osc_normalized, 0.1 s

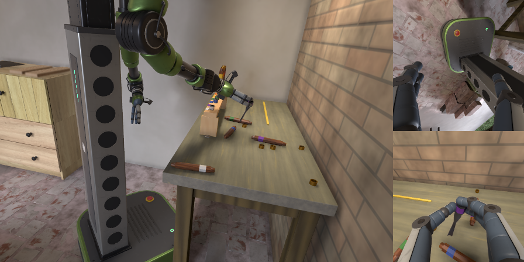R 449 -218 920, 77 -51 -38, -53 -84 5, 6, tips 0 -12 144, 12 4 143, -12 18 147. L 139 286 689, -19 -33 -92, -16 -92 36, 126, tips 0 75 145, 12 -74 147, -12 -74 147. Base. Camera -302 -886 1181, 54 74 -39, 82 -56 8

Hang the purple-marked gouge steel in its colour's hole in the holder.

[-0.043, 0.078, 0.081, -0.089, -0.031, -0.022, 1.00, 0.000, 0.000, 0.000, 0.000, 0.000, 0.000, 0.000, 0.000, 0.000, 0.000, 0.000, 0.000, 0.000, 0.000, 0.000, -1.00, 0.000, 0.000, 0.000, 0.000, 0.000, 0.000, 0.000, 0.000, 0.000, 0.000, 0.000, 0.000]
